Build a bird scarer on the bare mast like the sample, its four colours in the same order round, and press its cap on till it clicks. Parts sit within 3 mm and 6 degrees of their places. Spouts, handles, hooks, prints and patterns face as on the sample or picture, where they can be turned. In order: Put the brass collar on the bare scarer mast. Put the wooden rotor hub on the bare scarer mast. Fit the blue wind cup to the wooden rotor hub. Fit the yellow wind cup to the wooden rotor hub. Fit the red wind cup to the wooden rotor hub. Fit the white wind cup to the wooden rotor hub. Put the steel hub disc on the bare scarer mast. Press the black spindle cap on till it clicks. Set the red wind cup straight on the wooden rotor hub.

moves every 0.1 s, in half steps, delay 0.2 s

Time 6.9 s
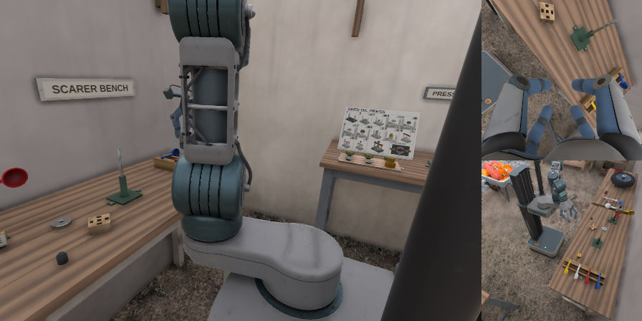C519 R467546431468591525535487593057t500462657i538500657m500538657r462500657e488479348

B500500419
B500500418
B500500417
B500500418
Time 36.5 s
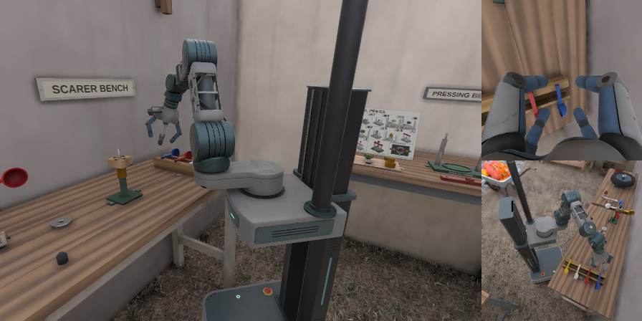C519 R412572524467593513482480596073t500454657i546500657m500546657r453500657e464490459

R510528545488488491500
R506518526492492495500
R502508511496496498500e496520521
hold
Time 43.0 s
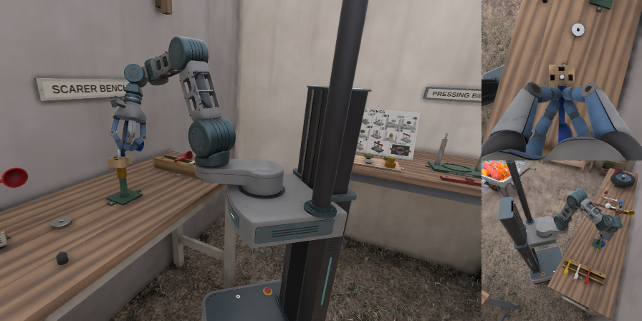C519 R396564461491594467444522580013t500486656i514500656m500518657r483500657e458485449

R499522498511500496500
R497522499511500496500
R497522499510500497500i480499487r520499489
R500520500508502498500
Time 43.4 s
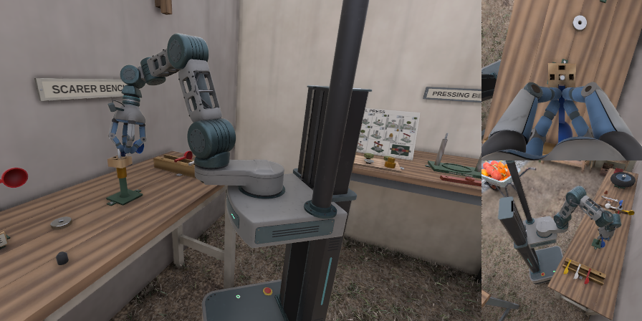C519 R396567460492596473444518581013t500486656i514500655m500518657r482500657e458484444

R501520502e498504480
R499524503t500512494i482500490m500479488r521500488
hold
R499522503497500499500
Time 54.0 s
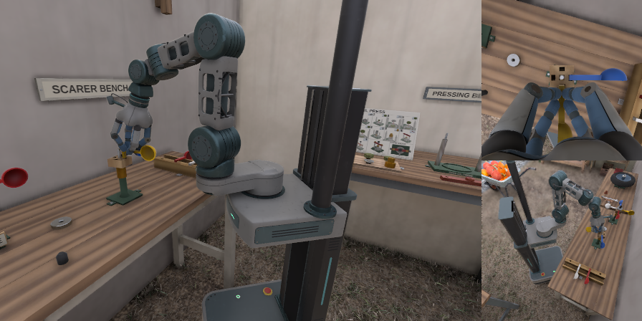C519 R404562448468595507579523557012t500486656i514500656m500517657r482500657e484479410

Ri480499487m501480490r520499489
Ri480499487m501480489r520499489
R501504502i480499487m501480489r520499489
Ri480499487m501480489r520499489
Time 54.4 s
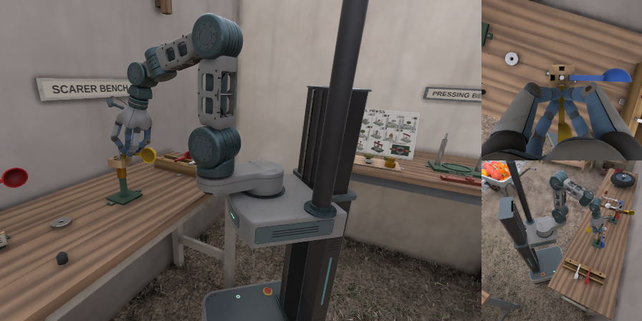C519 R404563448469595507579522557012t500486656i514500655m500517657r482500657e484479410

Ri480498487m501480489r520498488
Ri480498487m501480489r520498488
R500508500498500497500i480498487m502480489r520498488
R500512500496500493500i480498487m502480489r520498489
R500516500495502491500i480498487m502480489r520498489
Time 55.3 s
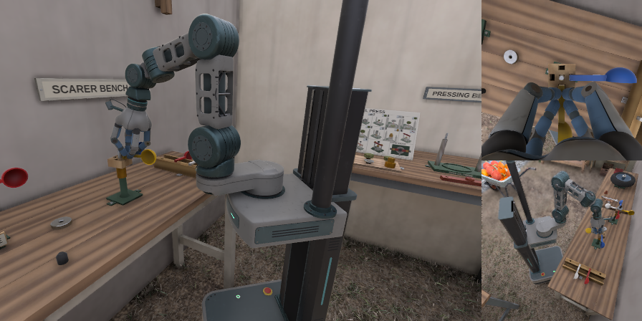C519 R404566448474596505581519556012t500486656i514500655m500517657r482500657e480479412

R500520500498500492500i480498488m502480490r520498489
R500522500i480498488m502480490r520498489
R500524500t500513493i483500490m500478487r521500488
R500524500499500498500
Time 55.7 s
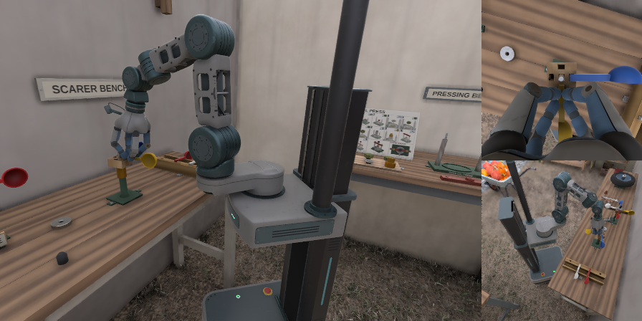C519 R404568448477597504581517556012t500485656i514500655m500517657r482500657e478479414

R500522500500500500500
R502512499501500506500
R502504499502500511500
R502502503501492509500
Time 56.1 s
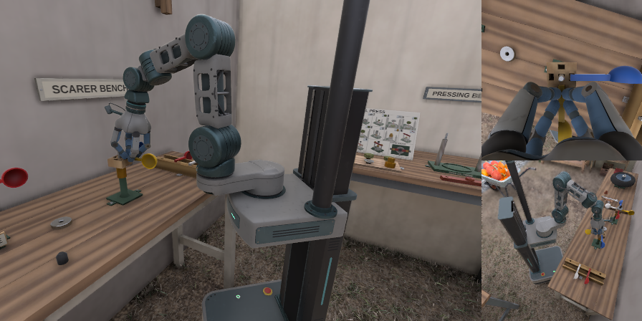C519 R404568448474597505581518556012t500485656i514500655m500517657r482500657e480479412

R502502508499482503500
R502502511500472500500
R501502513500466500500
R499502514500462500500
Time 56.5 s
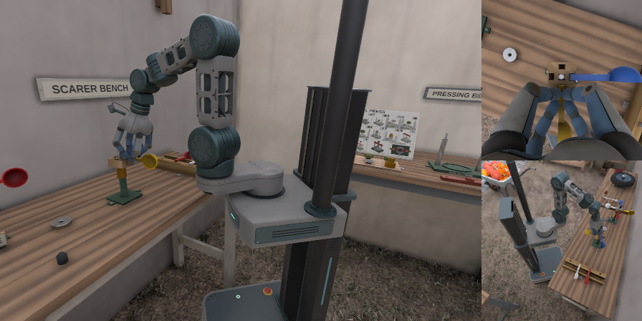C519 R405568449469595503574522563012t500486656i514500655m500517657r482500657e481479413

R498502515500460500500
R498502515500460500500
R496502516500462500500
R495502515500462500500
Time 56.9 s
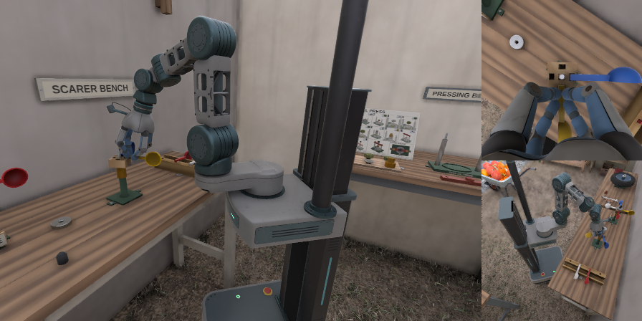C519 R405568452469595494554522581012t500486656i514500655m500517657r482500657e478479419

R493502516500460500500
R493502516500460500500
R492502514500462500500
R491502512500462500500
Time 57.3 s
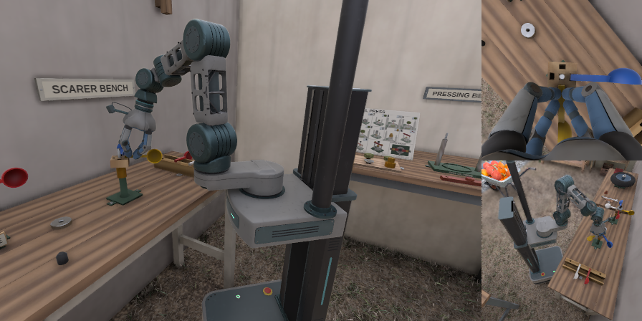C519 R404568455472595486529522593012t500486656i514500655m500517657r482500657e473479426

R491502512500460500500
R488502512500460500500
R488502512500462500500
R487502510500462500500
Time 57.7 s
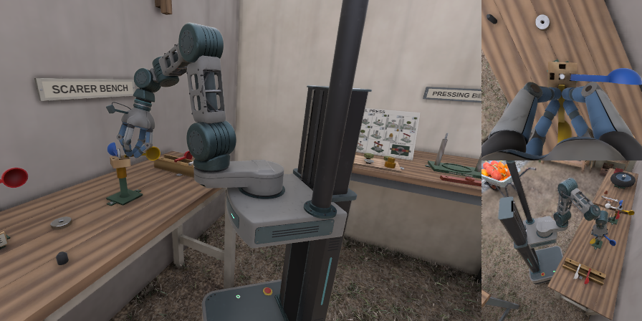C519 R402568457478595479501522598012t500486656i514500655m500517657r482500657e468480434

R487502510500462500500
R488502507500462500500
R488502507500464500500
R489502504500468500500
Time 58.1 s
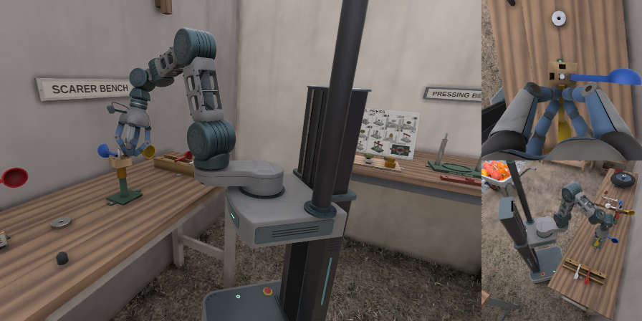C519 R400568459485595473474522594012t500486656i514500655m500517657r482500657e463482442

R490502503500476500500
R496502500500486500500
R498502501
R500502500
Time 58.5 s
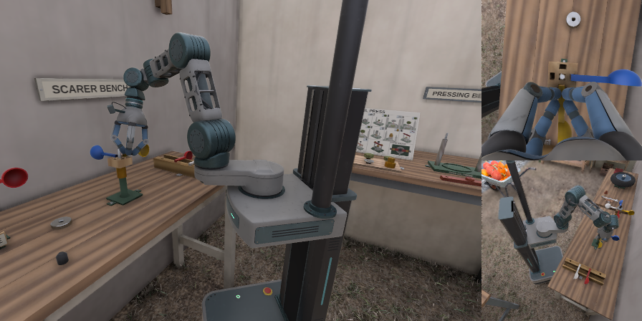C519 R398568460491595471455522586012t500486656i514500655m500517657r482500657e459484446

hold
Rt500509496i487500493m500484492r516500492
Rt500503499i495500498m500494498r506500498
R500500500t500499500i501500500m500501500r499500500
Rt500496500i503500500m500503500r497500500
R500500500t500494500i506500500m500505499r495500499
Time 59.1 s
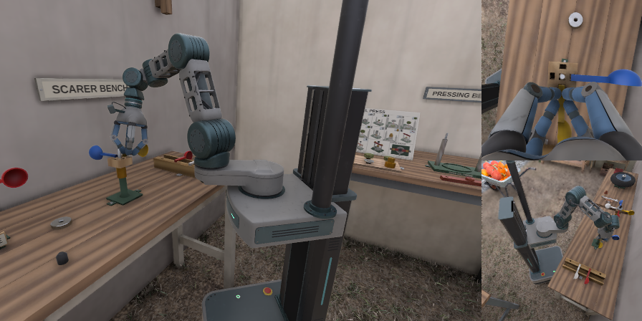C519 R398568460491595471454522586013t500485656i514500655m500518658r481500657e459484446

R500496500t500484501i517500501m500514499r487500499
R500488500t500486501i515500502m500515499r486500500
R500476500t500491501i510500502m500509500r493500500
R502464503m500502501r499500501
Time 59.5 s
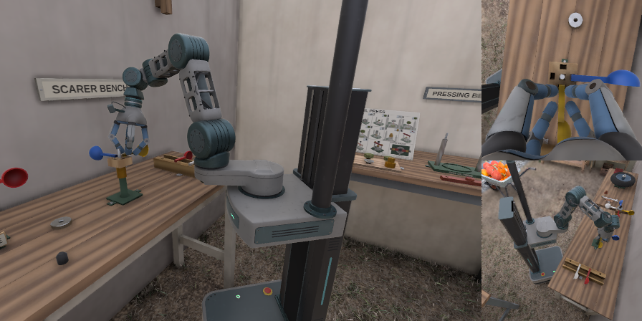C519 R398567460491595471454522586039t500471656i527500656m500530657r470500657e459484446

R509450515508504502500
R521444532516506507500
R531454549524508509500m500499500
R539472565529508510500
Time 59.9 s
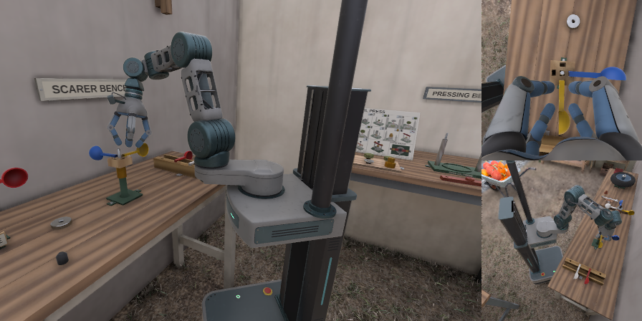C519 R400557464488596477456516588044t500469657i531500657m500532658r468500658e464482444

R545490576532508511500
R552500583532508511500e536492446
R555512588529508510500
R553520589524508509500
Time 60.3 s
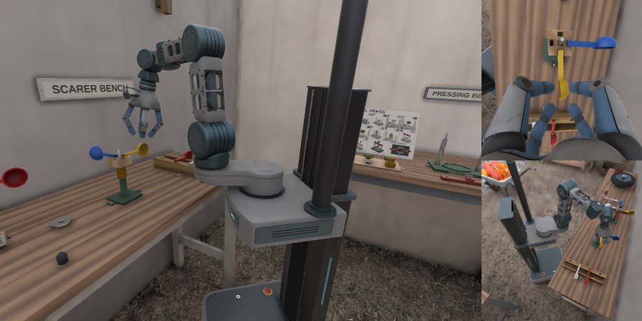C519 R409553480479598499461493592044t500469657i531500657m500532658r469500658e473479433

R551528590517506506500
R550534589512506505500
R548538585
R549542583503504501500
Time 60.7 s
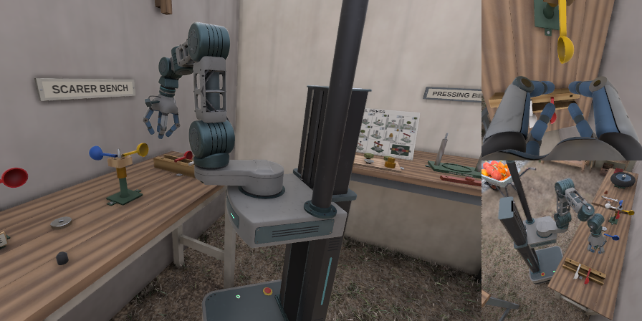C519 R420559500473596512466479592044t500469657i531500657m500532658r469500658e475479434

R545550580500506500500
R542554575500506500500
R535558563500506500500
R529556548
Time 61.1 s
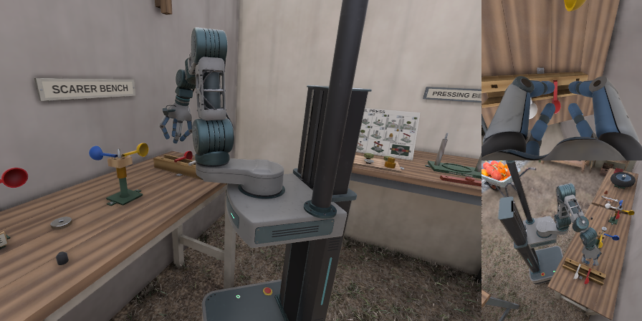C519 R429569517473595514469478593044t500469657i531500657m500532658r469500658e474480448

R516546528500502500500
R507534512500502500500
R502518503
hold
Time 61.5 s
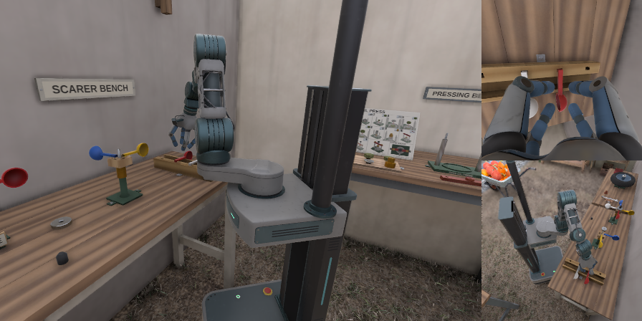C519 R433580524474595514471479593044t500469657i531500657m500532658r469500658e473482457

hold
hold
R495504499496500500500
R490510499488498500500
R484518500479498496500
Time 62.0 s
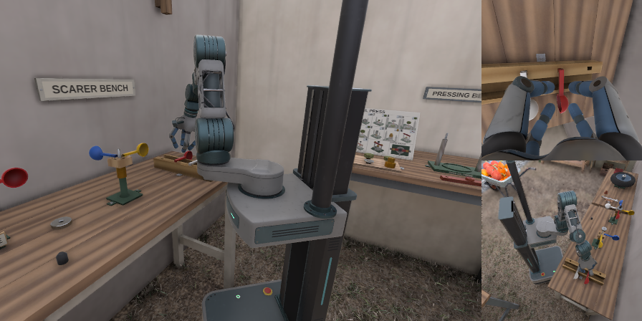C519 R433580524474595514471479593044t500469657i531500657m500532658r469500658e473482458

R479524501473496493500
R478526502469496491500
R482524501468496489500
R488522500471496490500
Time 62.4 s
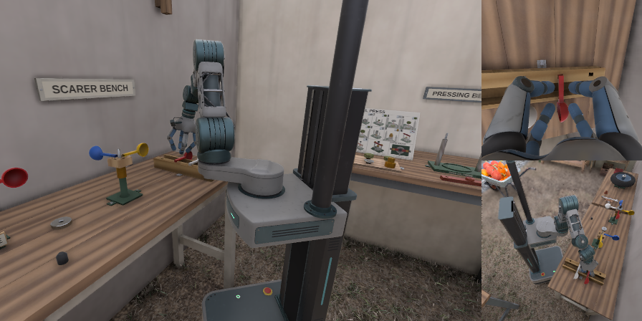C519 R430585524477597497469495595044t500469657i531500657m500532658r469500658e469487471

R491520501474496492500
R496520500480498493500
R498522501488500495500
R500524500495500499500
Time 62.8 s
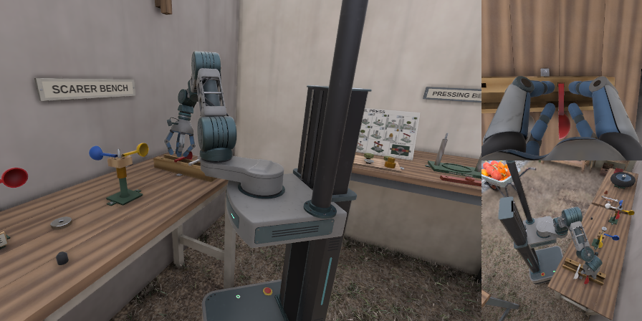C519 R427589524485596476467518593044t500469657i531500657m500532658r469500658e466494485

R500522500
R500514500
hold
hold
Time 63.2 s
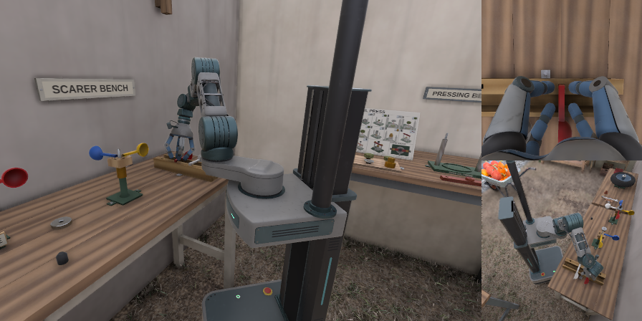C519 R427594524486595472467522592044t500469657i531500657m500532658r469500658e465497488

hold
R499498498t500505501i495500501m500494500r507500500
R498498497t500511501i489500501m500488500r513500500
Rt500512500i488500500m500488500r513500500
Rt500512500i488500500m500488500r511500500
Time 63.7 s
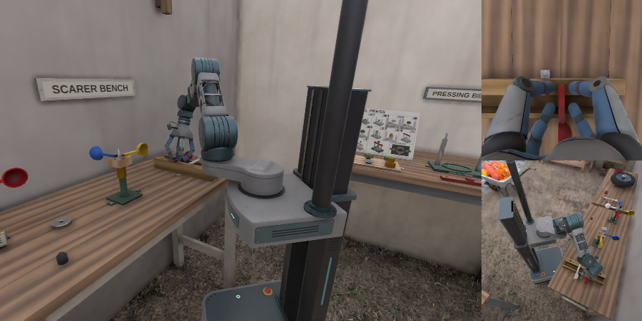C519 R427594523486595473467522592038t500471658i529500658m500529658r472500658e465496487

Rt500505498i492500497m500493497r507500497
Rt500507496i488500493m500487493r513500493
Rt500510493i483500489m500480488r520500488
Rt500510494i484500490m500479488r521500487
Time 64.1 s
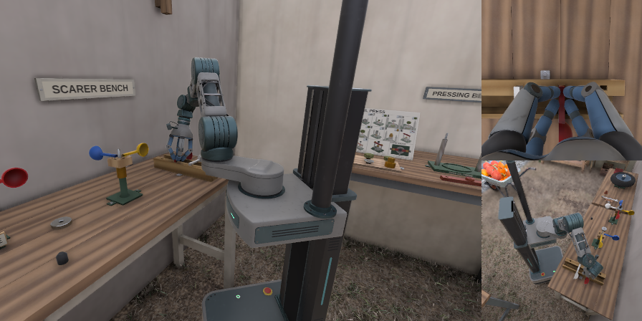C519 R427594523486595473467522592016t500484657i515500657m500519658r481500658e465496487

Rm500481489
R500496500
R500482500r520500489
R500466500
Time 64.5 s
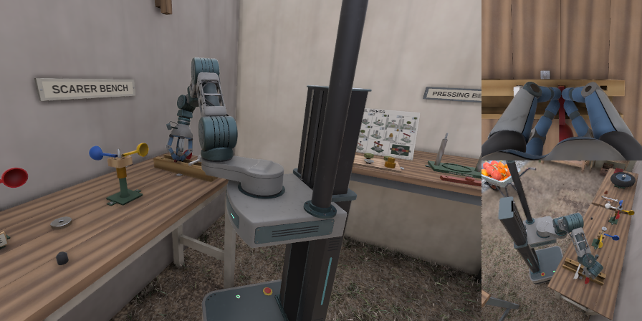C519 R427594523486595473467522592013t500485655i514500655m500518657r483500657e465496487

R502452499
R501442497500502500500
R497430488502512499500
R493422476502522496500
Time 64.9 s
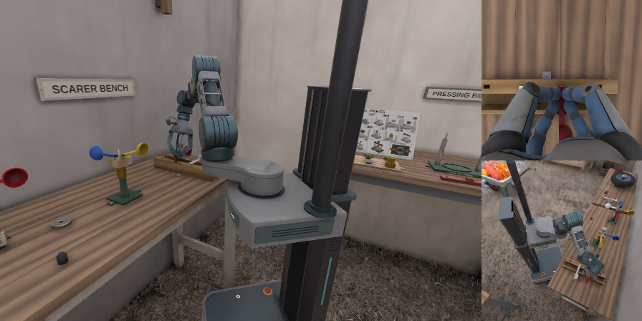C519 R427586523486595473467522592013t500485655i514500655m500518656r483500657e467493485

R489422462502530496500
R486428453503536498500
R483432445502536499500
R482436434502536499500
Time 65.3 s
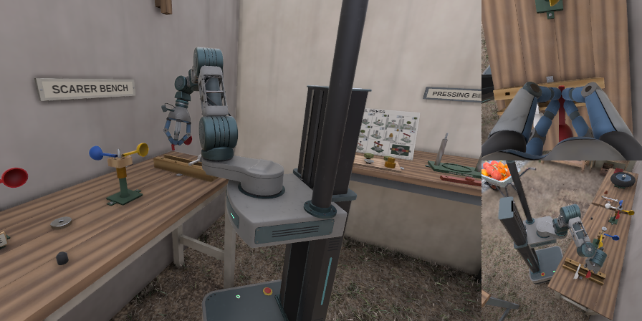C519 R425570517484596478485520597013t500485655i514500655m500518656r483500657e470486473

R480444428502536499500
R476448421502536499500
R474454418501536502500
R475460415501538502500
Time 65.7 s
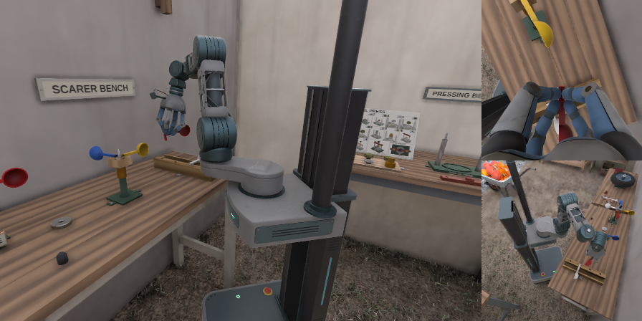C519 R421556503479597486512517598013t500485655i514500655m500518656r483500657e473481455

R475466410501538502500
R474472409499536503500
R473478411499536503500
R473484416500536504500
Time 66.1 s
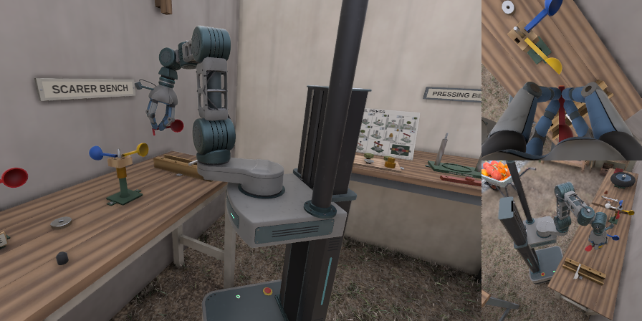C519 R415548484474596493539517591013t500485655i514500655m500518656r483500657e478479435

R476492417500536504500
R478498420499536505500
R479506426500536507500
R481514432500534507500
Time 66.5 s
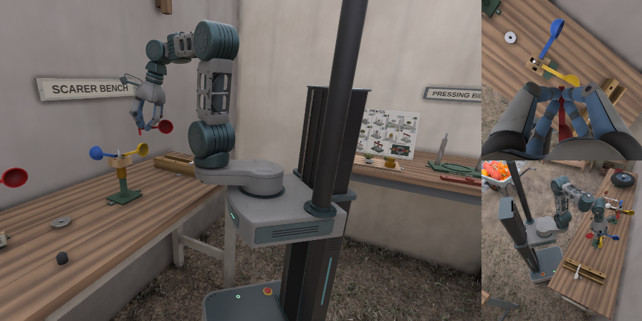C519 R410545466470596501561518577013t500485655i514500655m500518656r483500657e484479419

R483522440498534508500
R485530451498534508500m501481489r519499489
R488540460500530507500i483499489m501481489r519499489
R492546470499522505500
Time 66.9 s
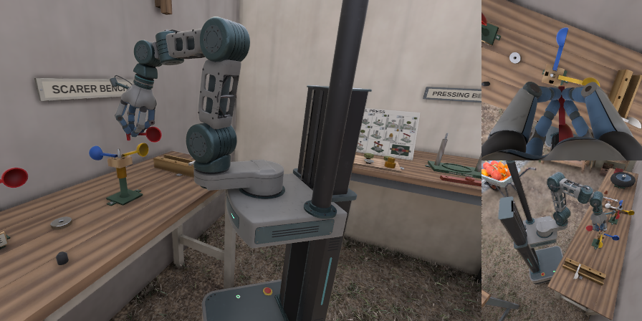C519 R406549452466594508578524558013t500485655i514500655m500518656r483500657e490480410

R495542484499512503500
R500534496
R501520497
hold
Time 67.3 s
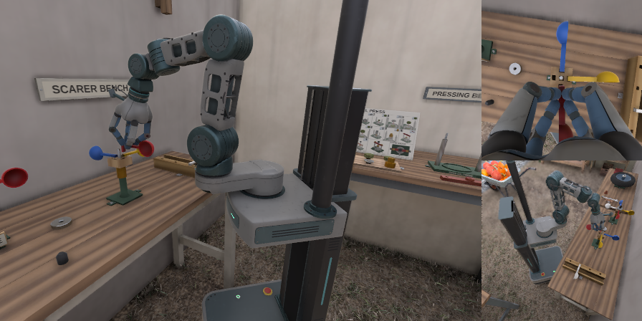C519 R404558447464593512585527546013t500485655i514500655m500518656r483500657e490480409

hold
hold
R498504501501504497500i483499490m501482490r519499490
R497508499501510495500i483499490m501482490r519499490
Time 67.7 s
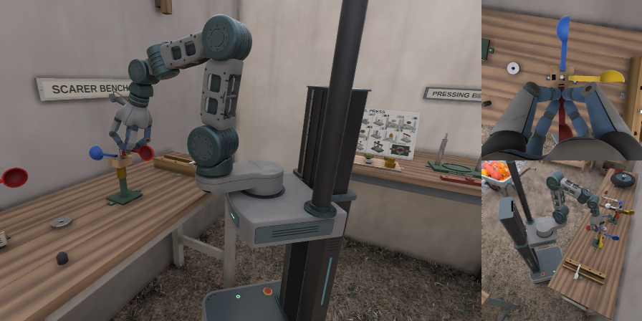C519 R404560447464593512584526547013t500485655i514500655m500518656r483500657e490480409

R497510495501510495500i483499489m501482489r519499489
R497512495502510496500i483499489m501482489r519499489
R499516498i483499489m501482489r519499489
R500516500i483499489m501482490r519499489
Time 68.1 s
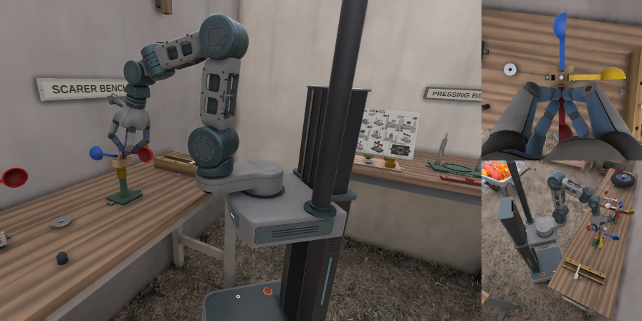C519 R404562447469594515588523541013t500485655i514500655m500518656r483500657e487479409

Ri483499489m501482490r519499489
R502506499i483499489m501482490r519499489
R502504499499500498500i483499490m501482491r519499490
Ri483499490m501482491r519499490
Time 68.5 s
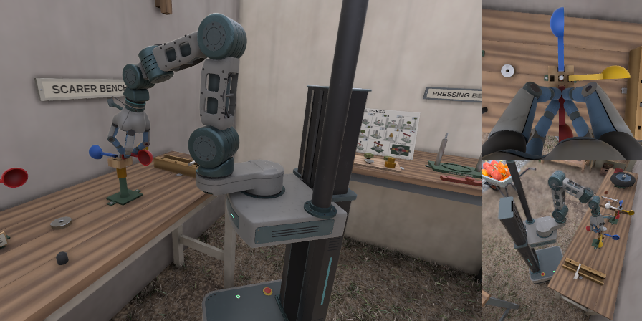C519 R403564446468593516589523540013t500485655i514500655m500518656r483500657e487479409

R501504502i483499490m501482490r519499489
Ri483499490m501482490r519499489
R499508503496500493500i483499490m501482490r519499489
R498512504490500487500i483499490m502482490r519499490
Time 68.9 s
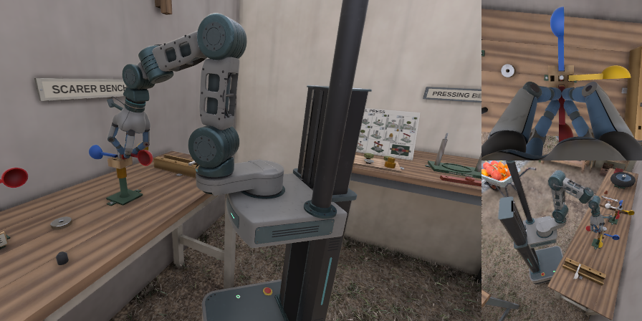C519 R403564446468594516589523540013t500485655i514500655m500518656r483500657e487479409

R498518504492500486500i483499490m502482490r519498490
R499522503494500490500i483499490m502482490r519498490
R500522500497500490500i483498490m502482490r519498490
R498522501498500492500i483498490m502482490r519498489
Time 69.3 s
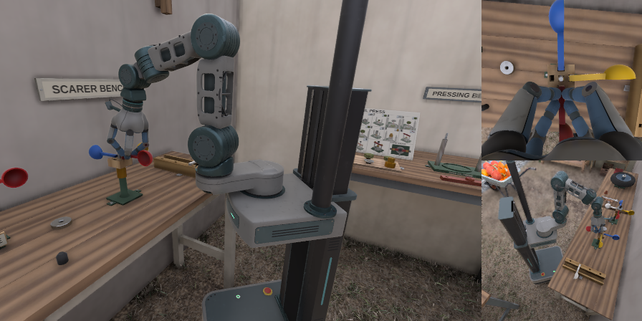C519 R403566447475596511590519539013t500485655i514500655m500518656r483500657e481479413

R500522500498500492500i483498490m502482490r519498489
R501522502496500493500i483498490m502482490r519498489
R500524500i483498490m502482490r519498489
R500526500t500509495i484500491m500480489r520500488
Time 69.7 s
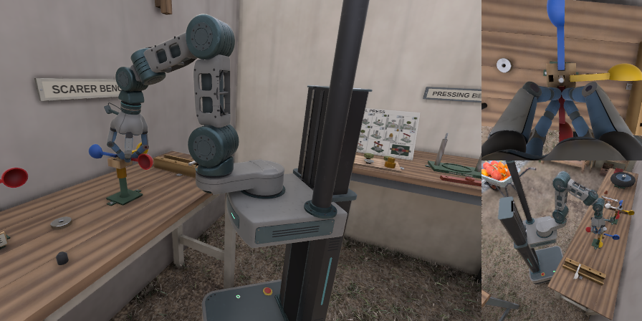C519 R403568447479597510591516539013t500485655i514500654m500518656r483500657e478479414

R500526500
R500524500499500498500
R502516499503500505500
R504506500504500511500
